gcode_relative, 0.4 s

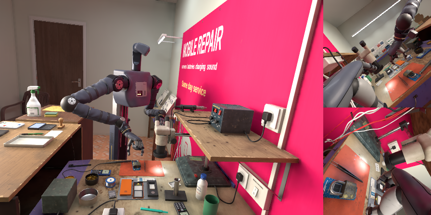R 360 -285 104, 31 -31 -90, 88 46 14, 44, tips 15 6 125, 15 87 125, 7 44 74, -10 40 66, -22 40 59. L 308 -18 169, 32 -53 -79, -41 68 -62, 96, tips 15 12 123, 21 -106 124, 4 -106 125, -13 -107 122, -28 -104 102. Base. Camera 1062 -1046 630, -56 80 -21, 80 59 9

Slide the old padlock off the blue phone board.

T1 G91 G1 X-30.2 Y32.7 Z-24.5 A-11.6 B-2.5 C11.1 S44.1
